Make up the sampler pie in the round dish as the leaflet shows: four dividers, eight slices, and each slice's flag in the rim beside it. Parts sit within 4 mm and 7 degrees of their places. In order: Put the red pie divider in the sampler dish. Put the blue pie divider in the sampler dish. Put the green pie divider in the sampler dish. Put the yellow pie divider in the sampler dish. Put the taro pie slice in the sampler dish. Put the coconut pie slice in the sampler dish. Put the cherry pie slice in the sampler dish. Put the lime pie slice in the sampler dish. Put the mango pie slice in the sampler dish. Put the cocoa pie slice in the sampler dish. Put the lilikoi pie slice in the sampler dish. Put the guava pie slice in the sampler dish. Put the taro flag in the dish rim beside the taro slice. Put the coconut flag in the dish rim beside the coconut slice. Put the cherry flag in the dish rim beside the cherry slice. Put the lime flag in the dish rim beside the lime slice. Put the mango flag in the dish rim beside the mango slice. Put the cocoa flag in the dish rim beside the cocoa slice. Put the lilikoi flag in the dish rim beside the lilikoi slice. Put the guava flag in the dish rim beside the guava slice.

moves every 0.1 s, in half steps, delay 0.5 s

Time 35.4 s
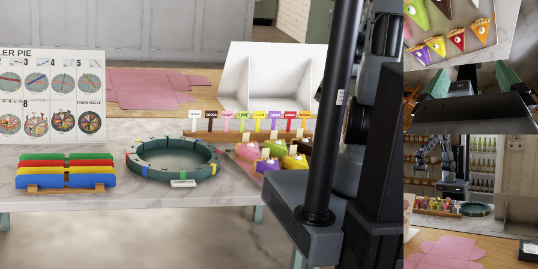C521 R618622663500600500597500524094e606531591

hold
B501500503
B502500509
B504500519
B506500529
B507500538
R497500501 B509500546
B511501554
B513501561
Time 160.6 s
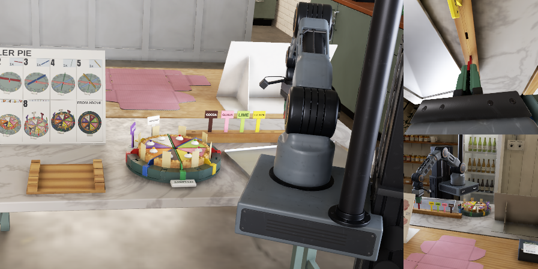C521 R583657723500600500478500597004e577565650

R496448499
R484464494500502500500
R466484487500504500500
R436498477500508500500
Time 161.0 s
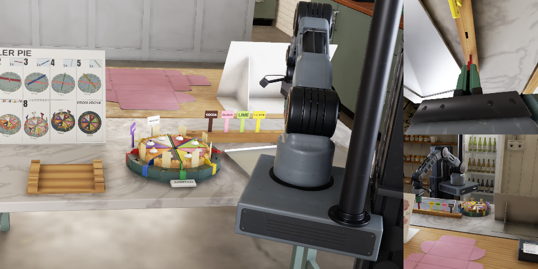C521 R583655723500600500478500597003e577565650

R408500465500512500500
R389500457500514500500
R381500452500514500500
R378500452499516502500
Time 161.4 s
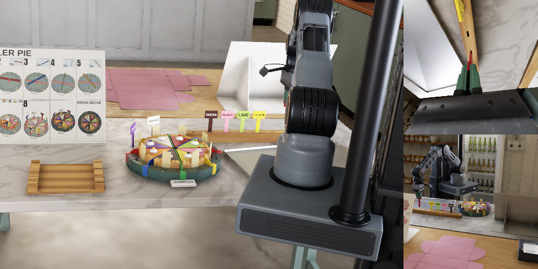C521 R582647722500600500478500598003e576560647

R380498454499516502500
R378498452499516502500
R378500452500516500500
R380500454500514500500
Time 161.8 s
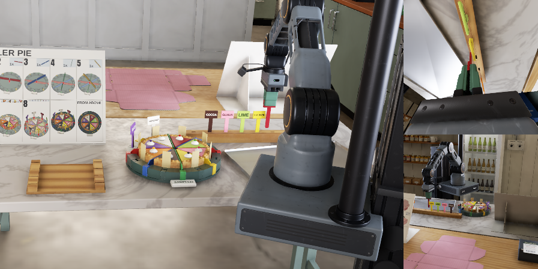C521 R561646714500600501487499599003e568555642

R381500455499514502500
R384500454499516502500
R389502457499514502500
R406500464499512502500
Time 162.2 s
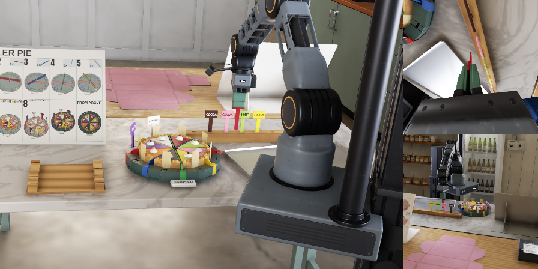C521 R535646704500600500499500600003e556551637

R430502472500508500500
R456504483500506500500
R478508493
hold
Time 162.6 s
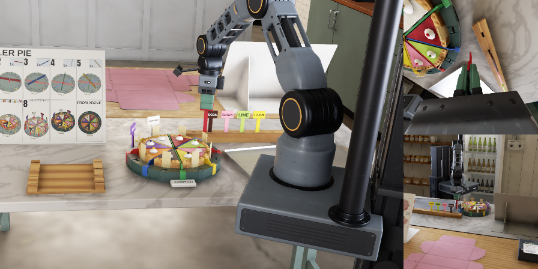C521 R512646695500600500509500600003e545551633

hold
hold
hold
R500500500
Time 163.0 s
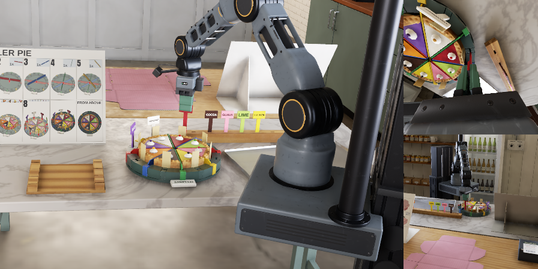C521 R496647689500600500517500599003e538553631

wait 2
R500502500
R500504500
R500510500
R501516498
R501522498
R500526500
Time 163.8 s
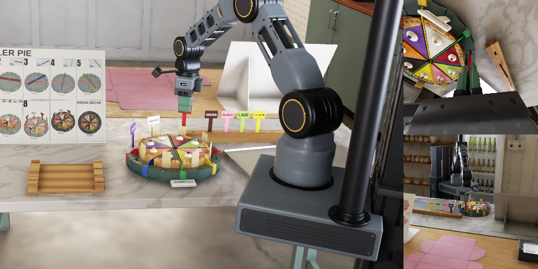C521 R496647689500600500517500599003e537554631

R500526500
R502526501
R502518501
R500512500500500500513
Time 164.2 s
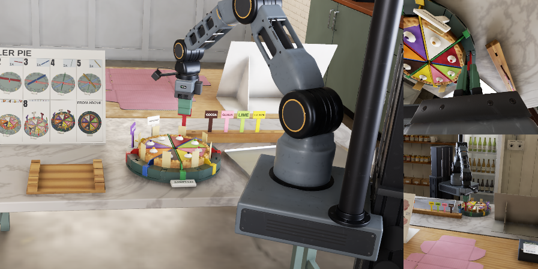C521 R496650689500600500517500599003e537554631

R501506498
hold
hold
hold
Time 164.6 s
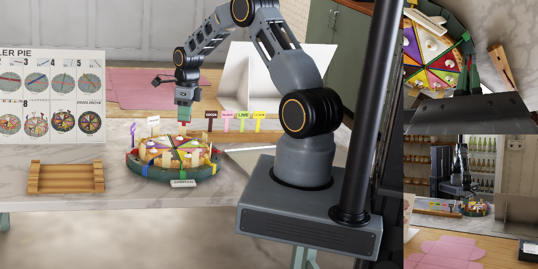C521 R496656689500600500516500599003e536557633

hold
R500498500
R500484500
R502468501
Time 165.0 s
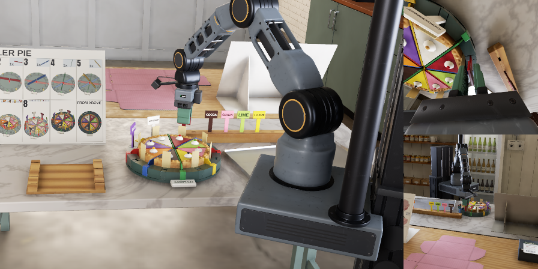C521 R496657689500600500516500599014e535557634

R507460504500498500500
R517464511500496500506
R546478525500490500500
R576492541500482500500
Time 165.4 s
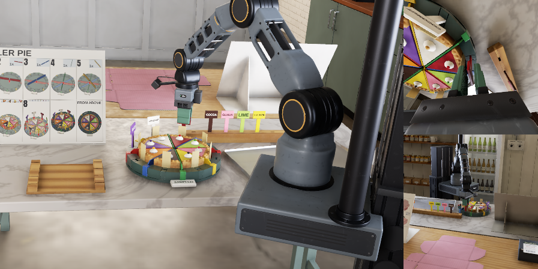C521 R496656689500600500517500599016e535557634

R600500552500476500500
R612500560500472500500
R619498563500472500500
R619500563501472498500
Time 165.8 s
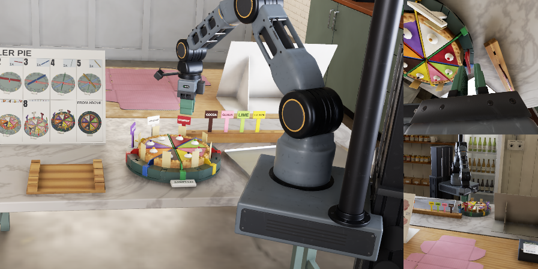C521 R497649690500600500515500599016e538554632

R607502556501474498500
R589500547501478498500
R558500532500486500500
R531502515
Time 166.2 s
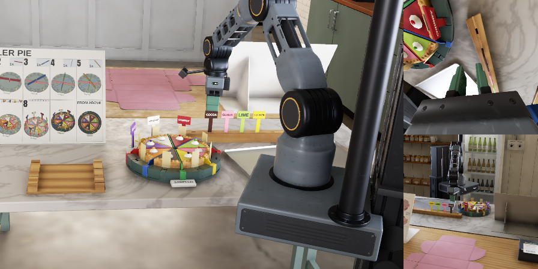C521 R517648700499600500499500600022e547553636

R510502507501498498500
hold
hold
hold
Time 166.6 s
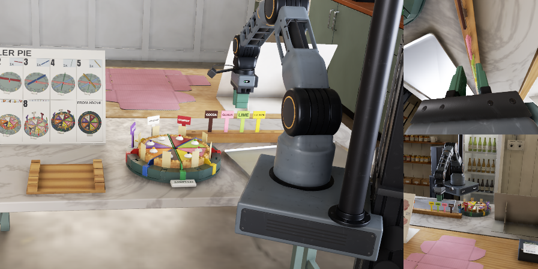C521 R541648713500600500478500598022e557556642

hold
R498508499500502500500
R499520502500504500500
R499530502
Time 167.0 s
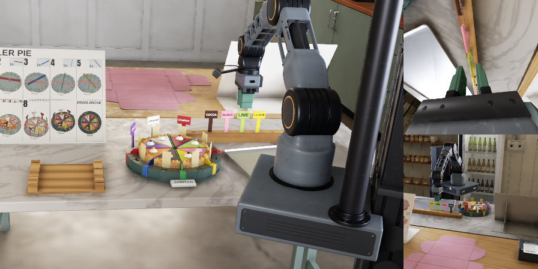C521 R544649714500600500477500597022e558557643

R499532502500502500492
R500528500
R500520500500500500478
R500512500
hold
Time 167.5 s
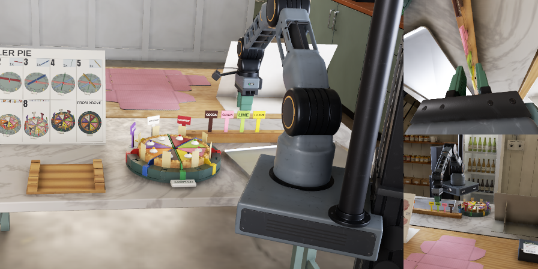C521 R543651715500600500478500598022e558558644

hold
R500498500
R500486500
R500468500
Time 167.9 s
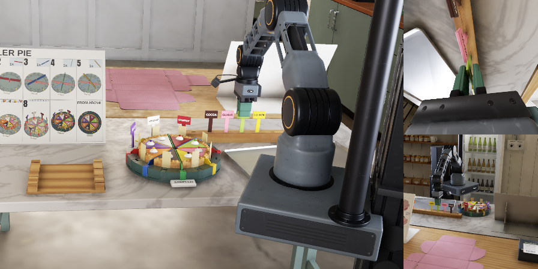C521 R543657715500600500479500598007e558561646

R500454500
R498450499500502500500
R491464489500510500500
R482484473500522500500
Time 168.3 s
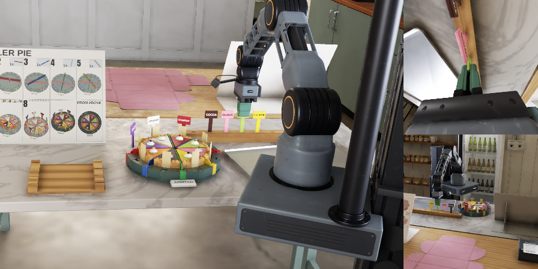C521 R543657715500600500479500598003e558561646

R464496450500542500500
R449500428499562502500
R438500413499576502500
R432500404498582499500
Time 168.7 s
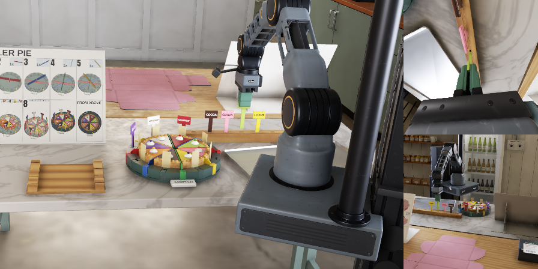C521 R543647714500600501480499598003e558557643

R432500404498582499500
R436500409499578502500
R447500424499566502500
R460500445500550500500
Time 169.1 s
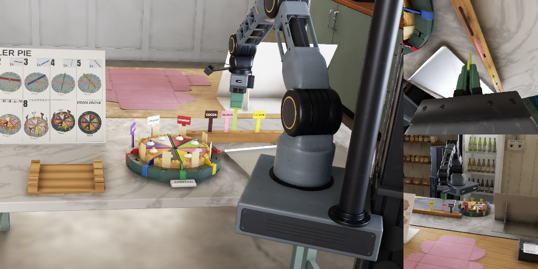C521 R535646702500600501516499599003e556551637

R474504466500532500500
R488508482499516502500
hold
hold
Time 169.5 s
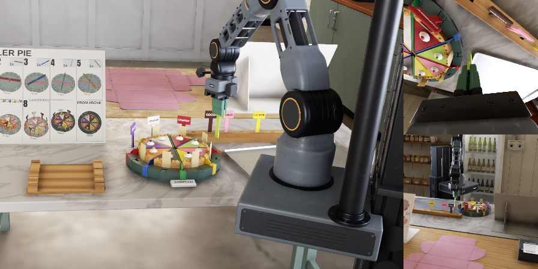C521 R521646682500600500568500573003e550544626

hold
hold
hold
hold
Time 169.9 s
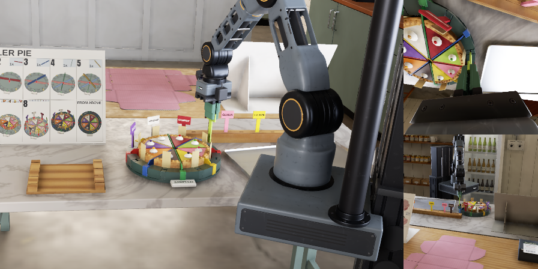C521 R516648676500600500582500558003e548542622

hold
R501502498
R501506498
R501510498
R500516500
R500522500
R500526500
R500526500
R500524500
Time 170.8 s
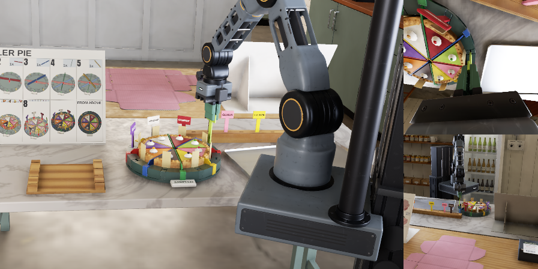C521 R516648676500600500581500558003e548542622

R500518500
R500512500500500500513
hold
hold
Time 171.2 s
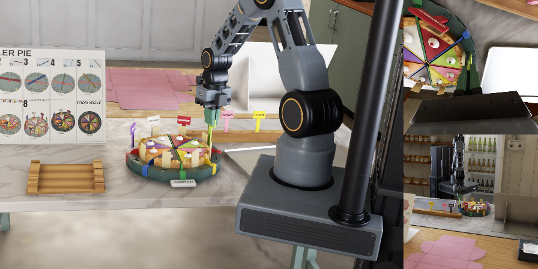C521 R516652676499600500581500558003e547544624

R500502500
hold
hold
R500496500
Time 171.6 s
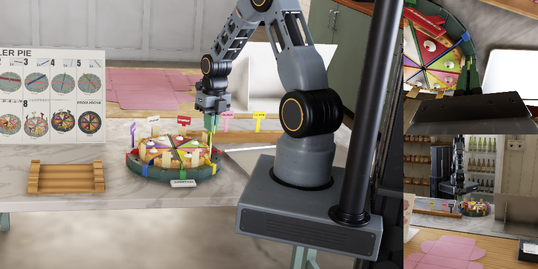C521 R516657676499600500581500558003e546546626

R500484500
R502470501
R507462504500498500500
R515462510500494500500
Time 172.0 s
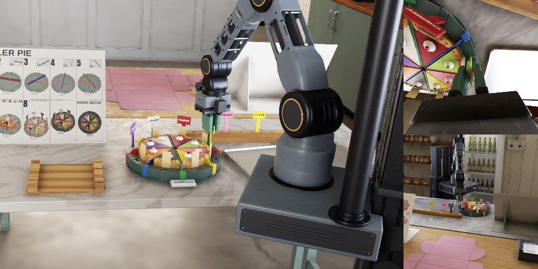C521 R516657676499600500581500558016e546546626

R541476525498482499500
R568490543498472499506
R589500557500464500500
R603502566500456500500
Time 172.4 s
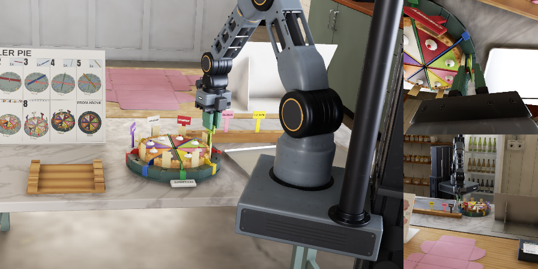C521 R517654676499600500581500558016e547544625

R610500569501454498500
R614500571501452498500
R612500570501452498500
R610500569500454500500
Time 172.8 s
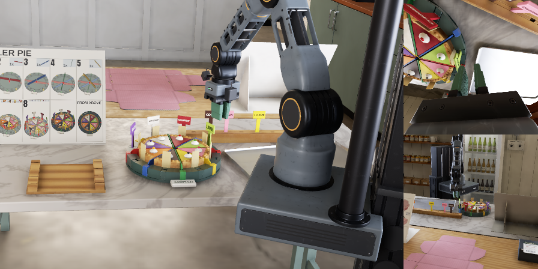C521 R523648680500600500576501565016e552543624

R612500570500454500500
R612500570501452498500
R613500573501452498500
R608500569501454498500
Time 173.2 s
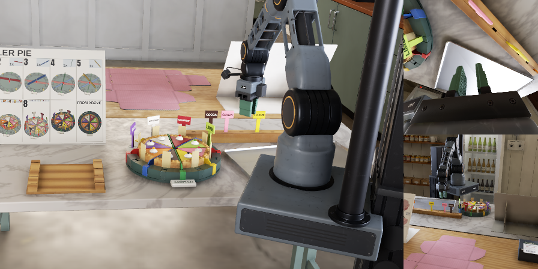C521 R548648696500600500547500588022e561546632

R598502563501460498500
R581502551503466499500
R551502532503478499500
R527500518501488498500
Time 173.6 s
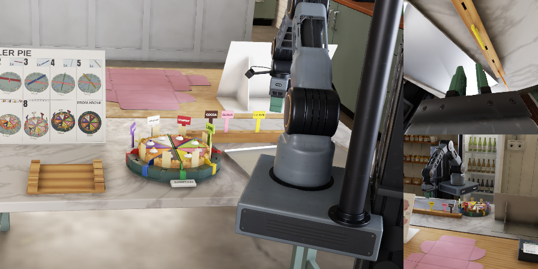C521 R572648710499600499514501599022e571553640

R509500508
R502500501500498500500
R500500500
hold
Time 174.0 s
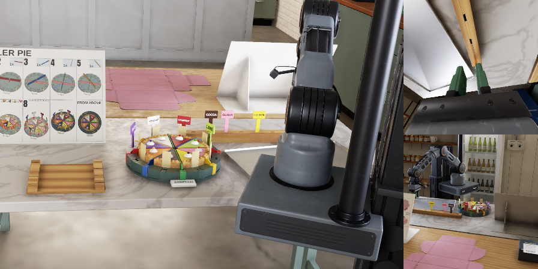C521 R590648722500600500487500599022e581563648

hold
hold
R498510499
R500520500
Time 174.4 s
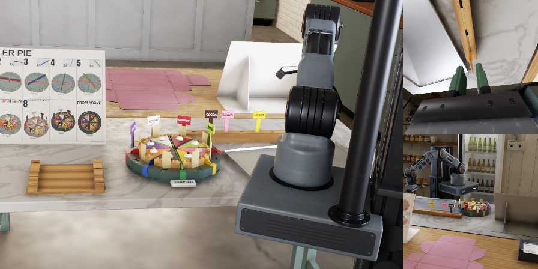C521 R596648726500600500479500598022e582566649

R500528500
R500530500500500500492
R501530498
R500522500500500500478
R500510500
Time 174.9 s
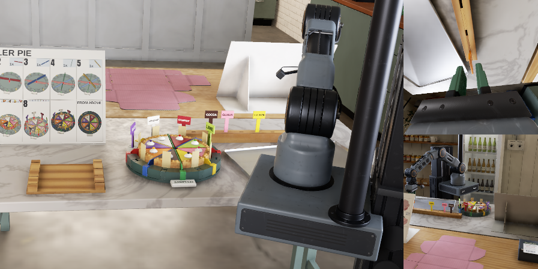C521 R596649726500600500478500598022e582566650

hold
hold
R500498500
R500486500
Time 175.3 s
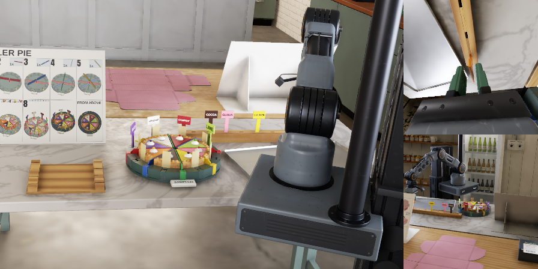C521 R596655726500600500478500598021e583569651

R500466500
R498430499
R492398497500502500500
R474392485500506500500
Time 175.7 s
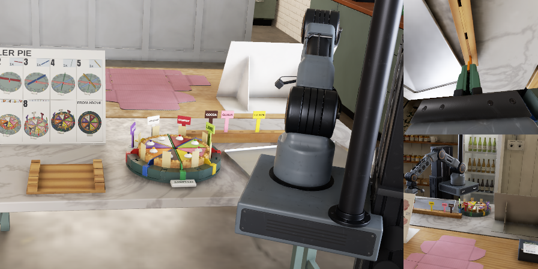C521 R596657726500600500478500598003e583570652

R452406468500512500500
R422436448500520500500
R399466435498526499500
R387488427497528501500
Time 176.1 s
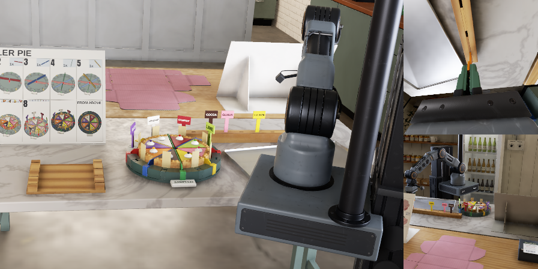C521 R596652726500600500478500598003e582566649

R386498426499528502500
R387502425499530502500
R386502426500530500500
R384500425500530500500
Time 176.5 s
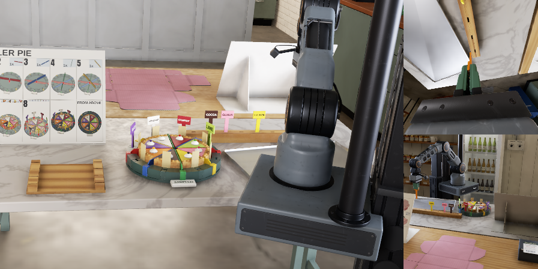C521 R586630719500600501487499599003e577553640

R383500422499530502500
R383502422499530502500
R386502426499528502500
R384502425499528502500
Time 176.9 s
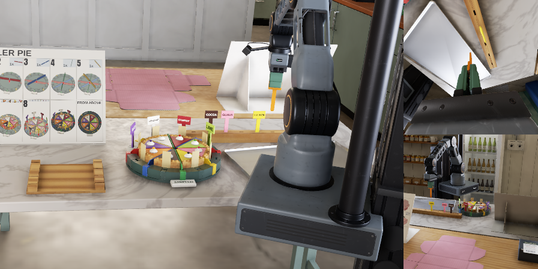C521 R565628706500600501505499600003e567542628

R382502424499530502500
R384502425499530502500
R385502424499530502500
R383500422500530500500
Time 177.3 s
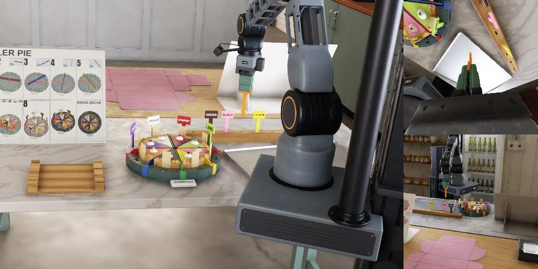C521 R538628687500600501530499595003e560537617

R382500424500528500500
R382502424499528502500
R384504425499530502500
R392506428499528502500
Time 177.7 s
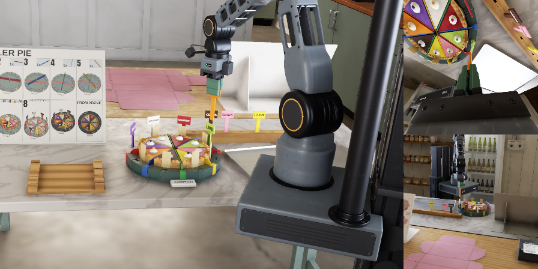C521 R516628674500600500547500588003e553536611

R402516435499524502500
R422542451499520502500
R447566467499514502500
R473578482
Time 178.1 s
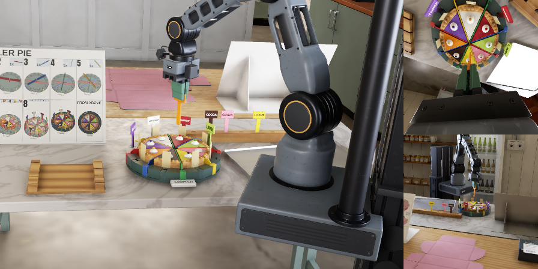C521 R492628657501600501565499576003e544537607

R488574492
R497552498
R500528500
R500510500
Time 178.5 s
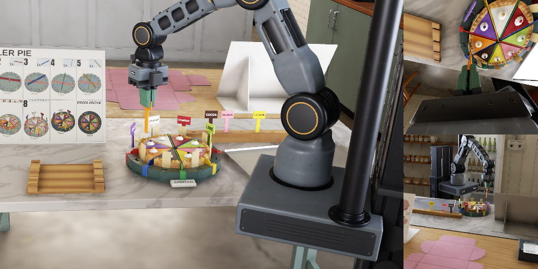C521 R470630643500600500579500562003e532542606

hold
hold
R500500500
hold
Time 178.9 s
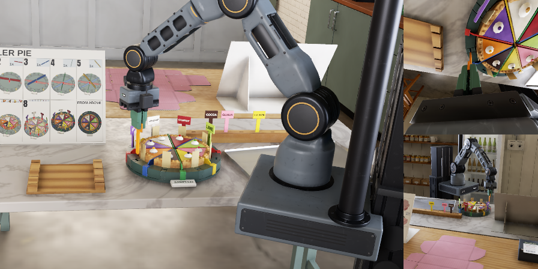C521 R465645640500600500581500558003e525547608

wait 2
R500502500
R500506500
R500512500
R500516500
R500522500
R500526500
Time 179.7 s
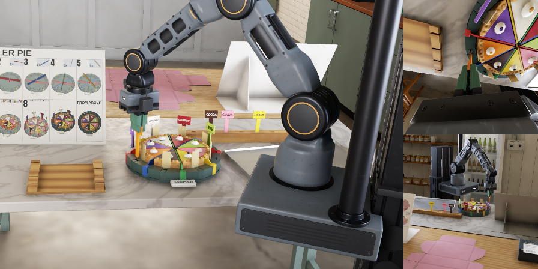C521 R465647640500600500581500558003e525548608

R500526500
R500524500
R500518500
R500512500500500500513
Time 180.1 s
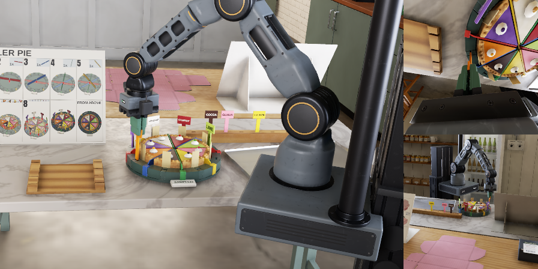C521 R465650640500600500581500558003e524549609

hold
hold
hold
hold
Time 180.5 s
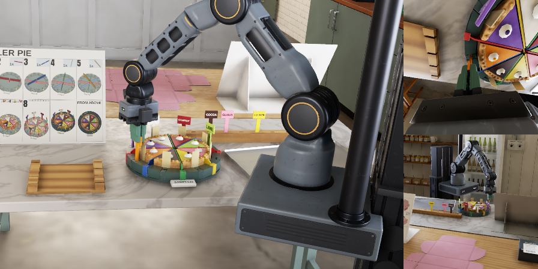C521 R465656640500600500581500558003e522551610

hold
R500498500
R500486500
R502472501
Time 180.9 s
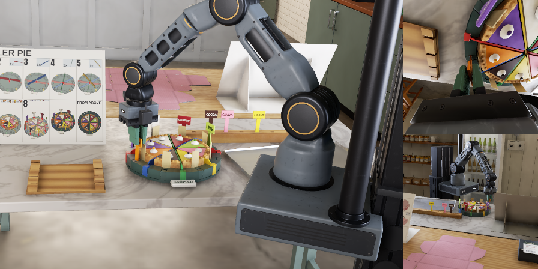C521 R465657640500600500581500558011e521552610

R504462505500498500500
R509462511500494500500
R522474532500484500500
R539490553500474500506
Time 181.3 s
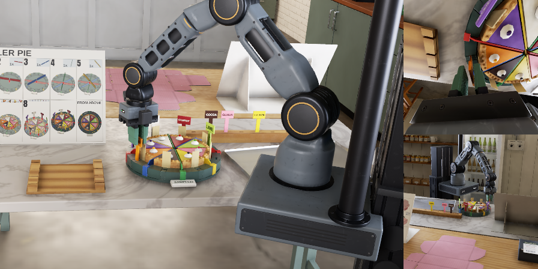C521 R465656640500600500581500558016e521552610

R557500576498466499500
R569500591500458500500
R574500598500452500500
R576500599501452498500
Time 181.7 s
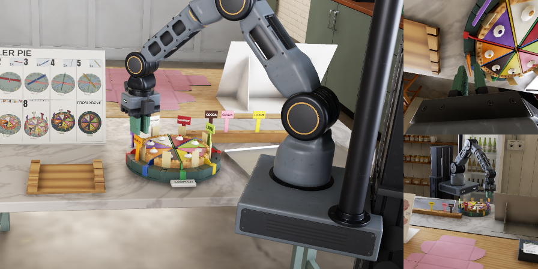C521 R466650641500600500580500560016e525548609

R575500600501452498500
R577500601501452498500
R575500600500452500500
R573500599500452500500
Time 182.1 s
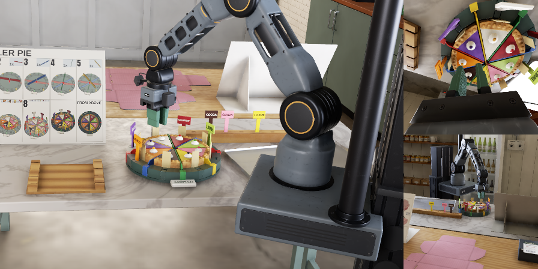C521 R479648659499600499560501580022e530548615

R573502599503452499500
R573502596503454499500
R564500584500460500500
R553500569500466500500
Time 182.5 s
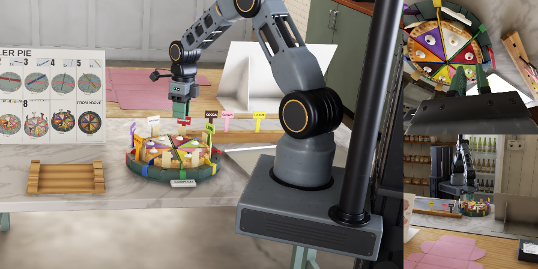C521 R495648680500600499528501596022e537549625

R533500544501478498500
R516502523503490499500
hold
hold
